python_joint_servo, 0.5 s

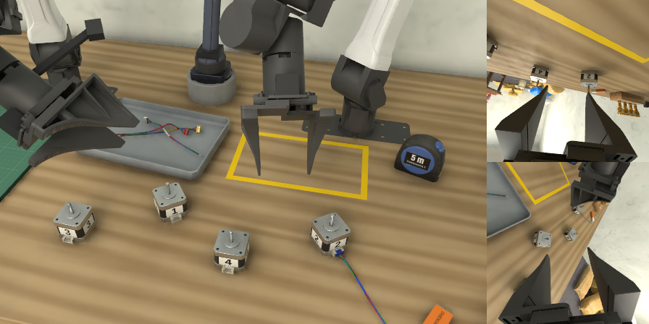R joints 23 9 108 29 45 57, 352 -17 151, 8 80 -59, 29 55 78, 68. L joints 39 -22 138 36 124 44, 300 195 82, 67 18 -72, -24 97 2, 68. Camera 797 250 509, -75 -17 -64, -22 97 0
right.servo_j([0.403, 0.160, 1.892, 0.507, 0.789, 0.989])
right.gripper.move(0.068)
left.servo_j([0.686, -0.393, 2.400, 0.623, 2.170, 0.760])
left.gripper.move(0.068)

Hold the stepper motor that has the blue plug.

right.gripper.move(0.067)
left.servo_j([0.478, -0.266, 2.376, 0.599, 2.243, 0.923])
